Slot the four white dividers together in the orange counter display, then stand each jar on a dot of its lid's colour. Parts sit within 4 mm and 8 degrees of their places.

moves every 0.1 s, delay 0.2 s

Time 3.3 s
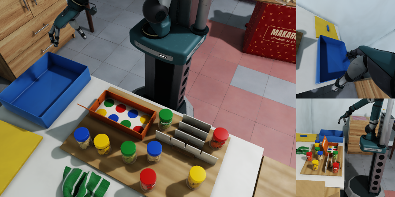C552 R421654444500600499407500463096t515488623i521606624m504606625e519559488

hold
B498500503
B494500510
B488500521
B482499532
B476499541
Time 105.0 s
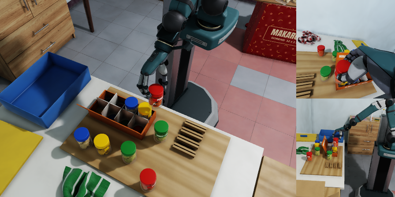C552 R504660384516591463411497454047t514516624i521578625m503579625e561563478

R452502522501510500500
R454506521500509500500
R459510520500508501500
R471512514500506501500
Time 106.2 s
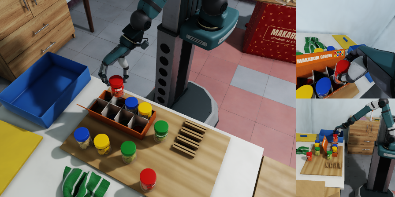C552 R470666399506592460403497478047t514516624i521578625m503579625e548567475

R500528499
R500530500
R501529500
R500527500
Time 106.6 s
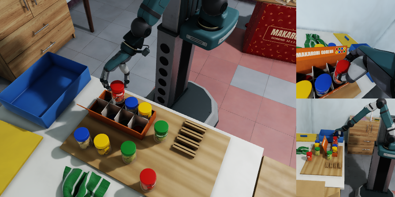C552 R470675399506592462403496475047t514516624i521578625m503579625e544570472

R500524500t502520497
R500518500
R500512500
R500506501
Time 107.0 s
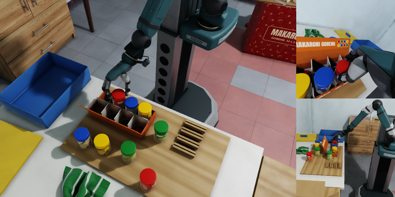C552 R471687399506592462403496475047t514516624i521578625m503579625e538574467

hold
hold
hold
Rt500510498i500493499m501496499
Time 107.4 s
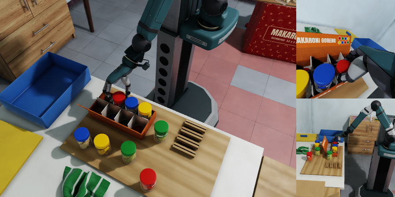C552 R470690399506592462403496475047t515516624i521578625m503579625e537576465

Rt499500500i500499500m500499500
Rt500498500i500502500m500502500
Rt500496500i500504500m500504500
Rt500493500i500507500m500507500
hold
Rt500497500i500502500m500502500
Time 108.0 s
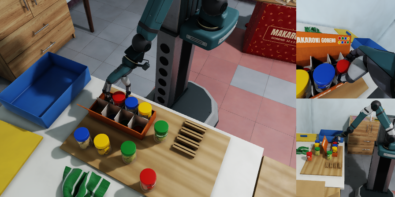C552 R471691399506592462403496475052t515514624i521581625m504581625e537576465

hold
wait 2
R500495500
R500486500
R502478499500499500500
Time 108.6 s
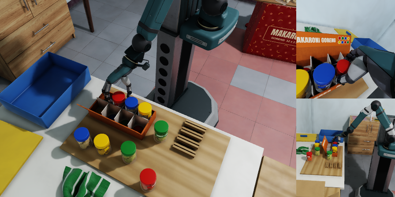C552 R471691399506592462403496475062t515509624i521585625m504585625e537576465

R504472497
R509473492501497500500t500498500i500502500m501502500
R517480485501494500500
R526488477501492500500
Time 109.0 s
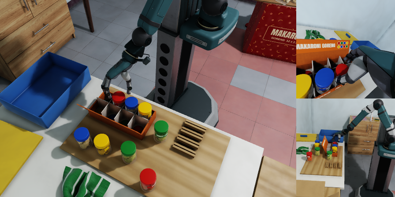C552 R471682399506592462403495475062t515508624i521585625m504585625e541572469

R533494471502490500500
R537499468502488501500
R539502467502488501500
R540505467502489500500
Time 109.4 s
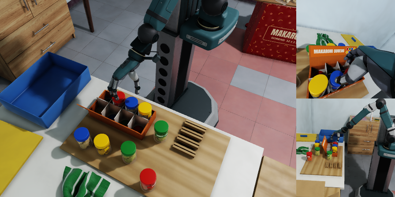C552 R482676390510593465407496463065t515507624i521587625m504587625e547569469

R540507467501489500500
R538508468501489501500
R536509470501489501500
R530508475501491500500
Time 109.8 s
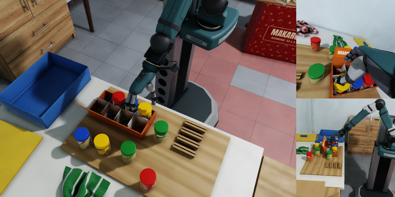C552 R498678376515594470415496447065t515507624i521587625m504587625e551571463

R522506482501494500500
R514504489500496500500
R507502495
hold
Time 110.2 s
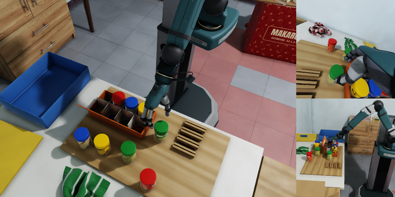C552 R511681365517595474423497436065t515507624i521587625m504587625e553573457

hold
hold
R500508500
R500517500
R500521500
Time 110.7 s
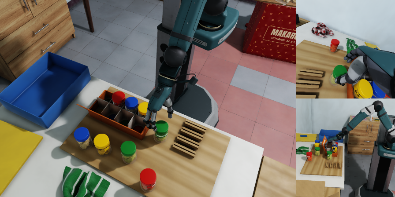C552 R512682364517595474424496435065t515507624i521587625m504587625e553574456

R500520500t500506500i500494500m500494500
R500513500t500512500i500488500m500488500
R500507500t500512500i500489500m500488500
Rt500505500i500498500m500499500
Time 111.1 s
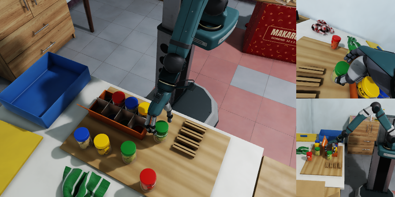C552 R512690364517595474424496435063t515508624i521586625m504586625e551577452

Rt501511499i500495499m500499499
Rt501519497i499490498m500496498
Ri499489498m500494498
Rt501520496i499486498m500492498
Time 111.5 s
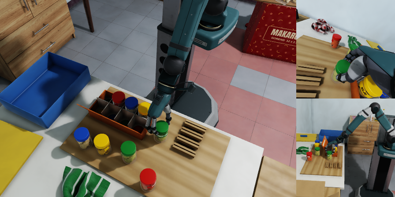C552 R512691364517595474424496435049t515515625i521578625m504579625e551578451

Rm500492499
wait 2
R500490500
R499478501
R496464504500501500500
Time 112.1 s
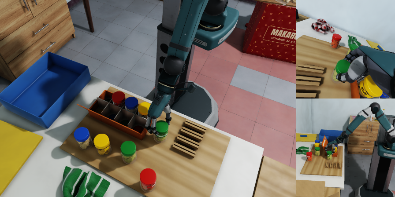C552 R512691364517595474424496435047t516516624i521578625m504578625e551578451

R491455507500502500500
R483453512500504500500
R476457518500506500500
R469466524500508500500
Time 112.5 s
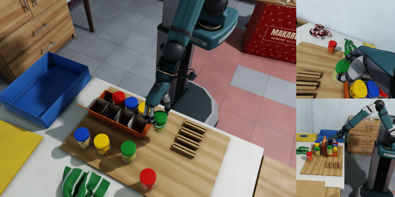C552 R510677366517595474423496437047t515516624i521578625m504578625e554572459

R463476528500509500500
R459486531501510500500
R457493533501510500500
R456497534500511500500t500520496
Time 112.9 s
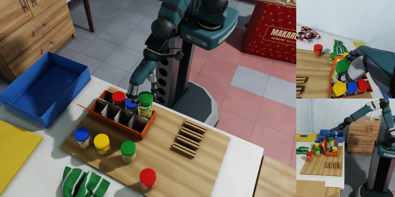C552 R498662376514595472416496446047t515516624i521578625m504578625e555567469

R455499534500511500500
R455501534500510500500
R456502534500510501500
R457505533500510501500
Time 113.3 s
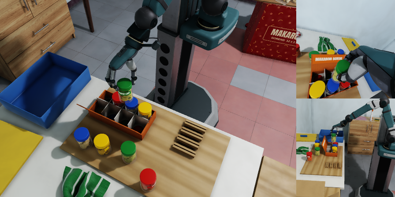C552 R479660390510595470408497460047t515516624i521578625m504578625e552566474

R461509530500509500500
R472513522501506500500
R484514513500503500500
R492509507
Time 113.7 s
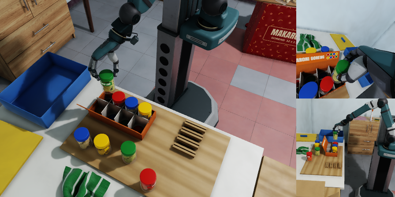C552 R459663404505595469403497475047t514516624i521578625m504578625e545568475

hold
R499500501500500501500
hold
hold
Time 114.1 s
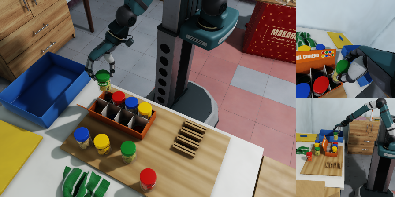C552 R456666407504595469403497477047t514516624i521578625m504578625e542569475

R501507500501499501500
R501516499501498501500
R501524499501498501500
R501528500
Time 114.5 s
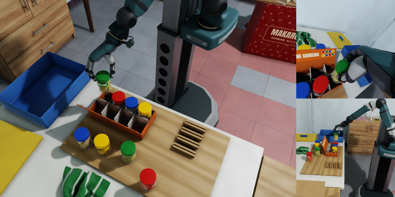C552 R457667407503595469403496476047t514516624i521578625m504578625e542570475

R500529500500500500500
R500528500
R500526500
R500523500
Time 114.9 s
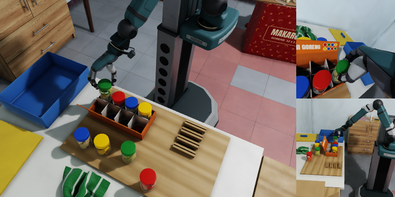C552 R457681406503595470403495475047t514516624i521578625m504578625e537574471

R500518500
R500512501
R500505501
hold
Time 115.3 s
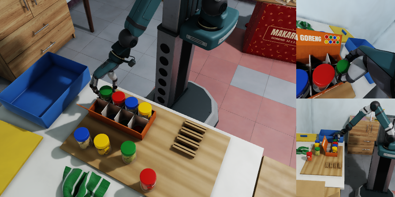C552 R457690406503595470403495475047t514516624i521578625m504578625e532578468

hold
Rt501515498i500490499m500494499
Rt500505500i500497500m500498500
Rt500499500i500501500m500501500
Rt500497500i500503500m500503500
Rt500495500i500505500m500505500
Rt500493500i500506500m500506500
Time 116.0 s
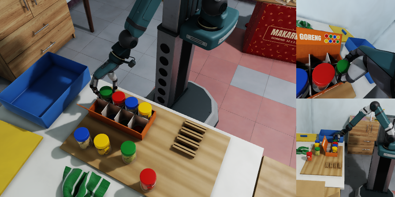C552 R457690406503595470403495475049t514515624i521579626m504579626e531578467

R500500500t500496500i500504500m500503500
Ri500501500
Rt501500500
hold
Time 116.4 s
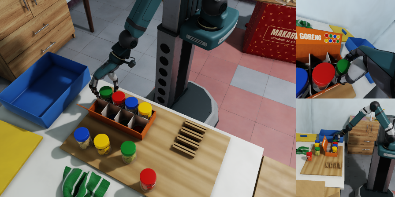C552 R457691407503595470403495475061t515509624i521585626m504585626e531578467

R500498500
R500490500
R501481499t500498500i500502500m500502500
R502471498
R503464495
R507462485498499499500
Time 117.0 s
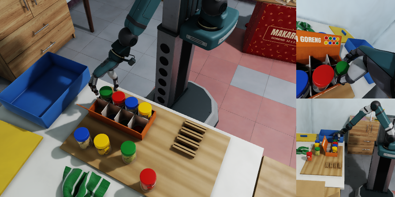C552 R457688406503595470403495475061t515509624i521585626m504585626e533577469

R512464474497498499500
R517474464496498498500
R520484458495497498500
R522494455495497498500
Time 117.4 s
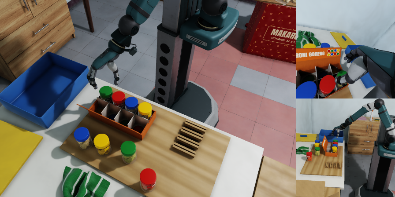C552 R460671400504595468404495473065t515507624i521587626m504587626e541571471

R523498454494497497500
R523500454494498497500
R523501454494498497500
R523503454495498497500
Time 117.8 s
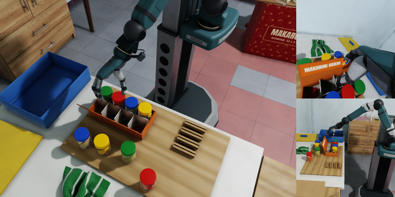C552 R468666383509592462405497470065t515507624i521587626m504587626e543573466

R523504454495498496500
R523507455495498496500
R523509456495498496500
R522511456495499496500
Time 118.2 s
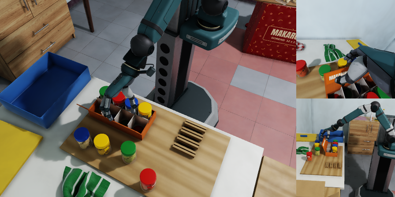C552 R478667361516588454406499467065t515507624i521587626m504587626e543577457

R522514456495499496500
R522516457495499496500
R521517458495499496500
R520517460495499496500
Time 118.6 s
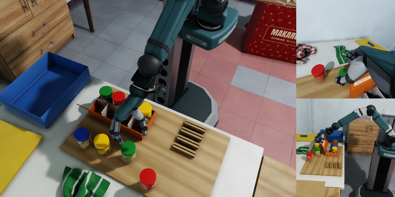C552 R488672341522583449406503465065t515507624i521587626m504587626e543586446

R518516463496499497500
R514513472496500497500
R510509481
R505504491
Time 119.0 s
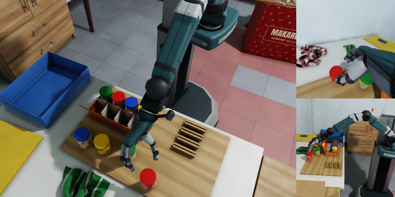C552 R497679323527578444407506463065t515507624i521587626m504587626e544597435

hold
hold
R500499500500500500500
hold
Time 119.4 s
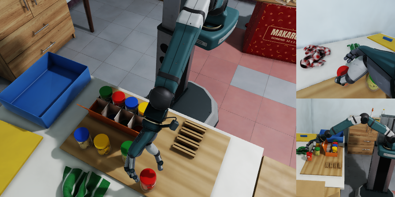C552 R499682317529577443407507463065t515507624i521587626m504587626e544601432

R500501500
R500508501
R500517501
R500521500
R500520500t500506500i500495500m500494500
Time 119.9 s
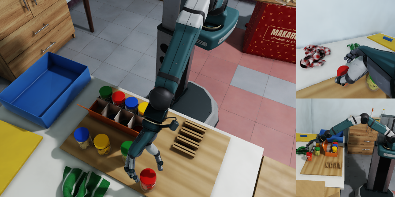C552 R499683318529577442407507463065t515507624i521587626m504587626e544602431

R500513500t500512500i500488500m500488500
R500506500m500489500
R500502500t500505500i500498500m500499500
Rt501512499i499496499m500498499
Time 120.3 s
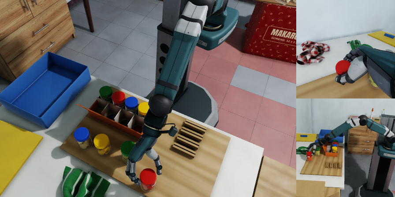C552 R499691318529577443407507463054t515512624i521581626m504581626e543606430

Rt501519497i499491498m500496498
Rt501519496i499490498m500494498
Rt500520496i500487498m501491498
hold
hold
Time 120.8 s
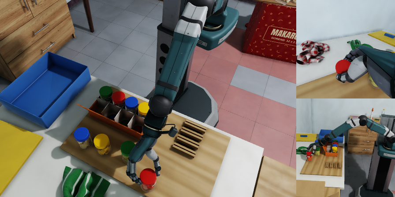C552 R499692318529577442407507463048t516516624i521579625m504580625e543606429

R500491500
R500480501
R499468507
R497460514500501500500
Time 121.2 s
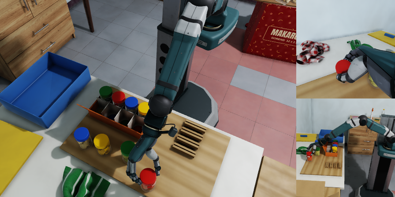C552 R499690318529577443407507463048t515516624i522578625m504580625e543606430

R496457521500502500500
R496458527500503500500
R495459530500503500500
R495461532500503500500
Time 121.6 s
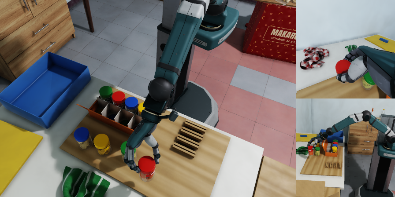C552 R498677322528576442407507464048t515516624i522578625m504580625e545594437

R494465535501503500500
R493470539501504500500
R493479544500505500500
R492489547500505500500
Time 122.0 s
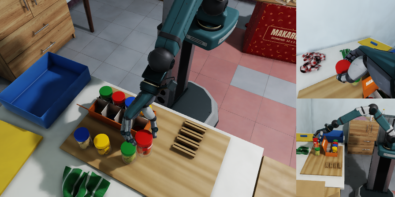C552 R496657338525576440405507469048t515516624i522578625m504580625e549579450

R492502547501505500500
R491514545501506500500
R492525538501505500500
R495531530501504500500t502520496
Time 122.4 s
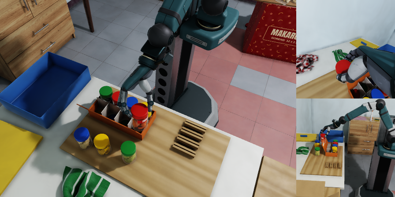C552 R493652358520576438403506477048t515516624i522578625m504580625e553570464

R496528520500503500500
R497520512
R498510506501501500500
hold
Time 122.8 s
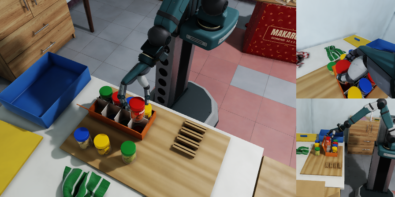C552 R490664371516576437402507483048t515516624i522578625m504580625e551569466

hold
R500500500
R500502500
R501509499
R501517499500499501500
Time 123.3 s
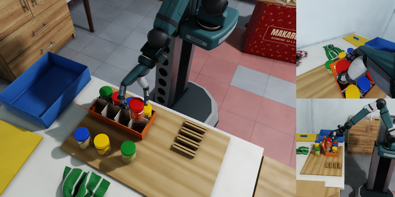C552 R490666372516577438402507483048t515516624i522578625m504580625e551569466

R500524499
R500528500
R500528500
R500527500
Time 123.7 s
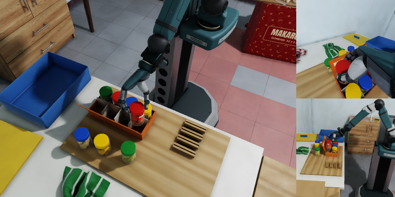C552 R490673372516577438402506482048t515516624i522578625m504580625e548572462

R500525500
R500523501
R500518501
R500511500
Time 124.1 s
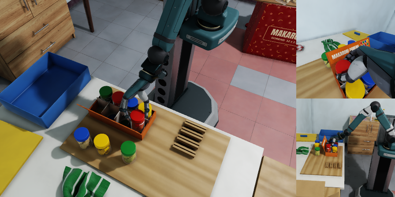C552 R490685372516577438402506482048t515516624i522578625m504580625e544577457

R500505500
hold
hold
Rt501515498i499490499m499493499
